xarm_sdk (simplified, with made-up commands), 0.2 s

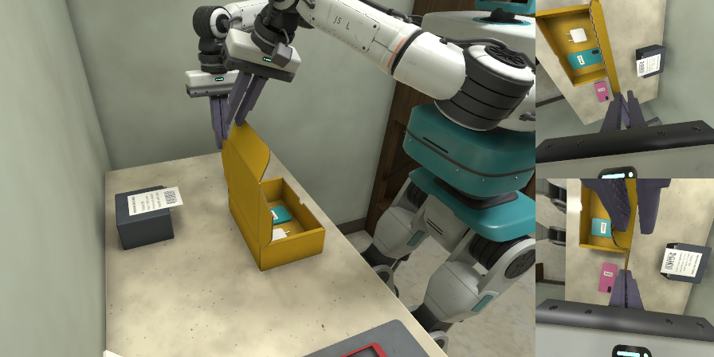R 608 -174 174, 0 9 -100, 100 5 1, 2. L 597 -86 271, 30 -33 -89, 95 5 31, 13. Base. Camera 745 541 540, -28 -79 -54, -95 32 1
right.set_servo_cartesian([608.2, -174.2, 174.1, 179.5, -5.1, 93.2])
right.set_gripper_position(12)
left.set_servo_cartesian([596.9, -85.7, 271.4, 161.1, 19.2, 86.6])
left.set_gripper_position(88)
base.move(0.0, 0.0, 0.0)

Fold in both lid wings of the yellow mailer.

right.set_servo_cartesian([609.1, -174.8, 174.2, 180.0, -5.2, 92.7])
right.set_gripper_position(0)
left.set_servo_cartesian([580.0, -87.0, 255.5, 161.8, 19.1, 86.6])
left.set_gripper_position(93)
base.move(-0.1, 0.0, 0.0)
